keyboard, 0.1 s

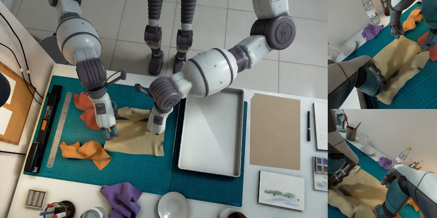R -187 944 231, 8 100 0, 3 0 -100, 70, tips 21 13 153, 30 103 155, 6 103 155. L -16 989 259, 8 93 36, 19 -37 91, 0, tips 21 -48 154, 30 -63 155, 5 -60 155. Base. Camera 1038, 1 96 29, 100 -1 0

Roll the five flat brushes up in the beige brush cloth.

L> f3 s3 i1
